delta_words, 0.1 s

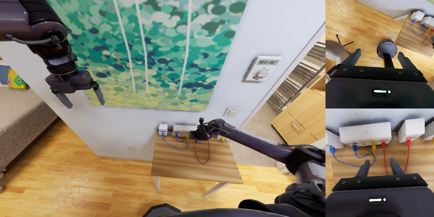R 225 672 411, 3 91 42, 100 0 -9, 60. L -301 278 323, 0 100 0, 99 0 17, 110. Base. Camera 820, 0 69 72, 100 0 0

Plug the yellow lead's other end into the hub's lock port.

R right 6 up 15 near 17 tipaway 0 L right 0 B500500500
